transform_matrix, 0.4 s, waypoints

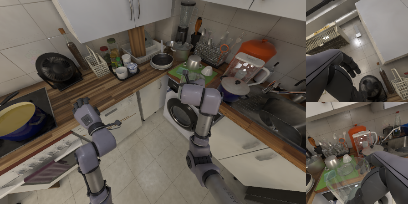R 634 -240 1175, 75 13 -65, 17 -98 0, 83, tips 15 -2 125, 25 97 126, 5 94 126, -15 90 123, -37 90 109. L 545 279 1158, 80 37 -47, -30 -42 -85, 41, tips 15 -19 124, 23 -75 125, 5 -75 125, -13 -76 122, -34 -75 110. Base. Head -5 54. Camera 231 -5 1578, 58 -5 -81, -9 -100 0
right matrix: 0.637 0.174 0.751 0.634 0.113 -0.985 0.133 -0.240 0.763 0.000 -0.647 1.175; gripper: 0.083; thumb: 0.015 -0.002 0.125; index: 0.025 0.097 0.126; middle: 0.005 0.094 0.126; ring: -0.015 0.090 0.123; little: -0.037 0.090 0.109
left matrix: 0.517 -0.305 0.800 0.545 -0.826 -0.423 0.372 0.279 0.225 -0.853 -0.470 1.158; gripper: 0.041; thumb: 0.015 -0.019 0.124; index: 0.023 -0.075 0.125; middle: 0.005 -0.075 0.125; ring: -0.013 -0.076 0.122; little: -0.034 -0.075 0.110
base: 0.000 0.000 0.000
head: -0.085 0.943

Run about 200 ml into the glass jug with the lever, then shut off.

right matrix: 0.634 0.176 0.753 0.636 0.115 -0.984 0.134 -0.243 0.765 0.002 -0.644 1.178; gripper: 0.068; thumb: 0.018 0.028 0.126; index: 0.031 0.084 0.128; middle: 0.003 0.074 0.124; ring: -0.019 0.088 0.123; little: -0.037 0.090 0.108
left matrix: 0.519 -0.302 0.800 0.547 -0.824 -0.424 0.375 0.278 0.226 -0.854 -0.469 1.158; index: 0.024 -0.075 0.125; ring: -0.014 -0.076 0.122
base: 0.000 0.013 0.031
head: -0.084 0.943
